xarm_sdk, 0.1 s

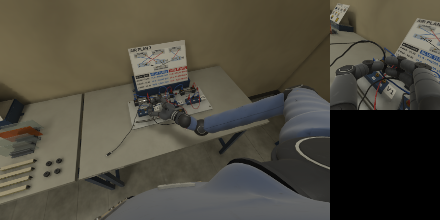R 690 -99 145, 81 56 -17, 59 -78 22, 2, tips 0 -14 159, 15 9 160, -15 12 161. Base. Head -16 53. Camera 127 -29 830, 57 -17 -80, -28 -96 0
arm.set_servo_cartesian([690.2, -98.9, 145.4, 128.2, -73.9, 87.6])
arm.set_gripper_position(13)
arm.move_thumb(0.0, -14.4, 159.2)
arm.move_index(15.2, 9.2, 159.6)
arm.move_middle(-15.2, 11.6, 160.9)
base.move(0.0, 0.0, 0.0)
head.move(-16.5, 53.2)

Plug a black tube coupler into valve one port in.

arm.set_servo_cartesian([727.3, -70.6, 126.9, 151.3, -78.7, 63.6])
arm.set_gripper_position(3)
arm.move_thumb(0.0, -0.5, 150.2)
arm.move_index(15.2, -0.5, 153.7)
arm.move_middle(-15.2, -1.3, 153.2)
head.move(-16.4, 53.2)
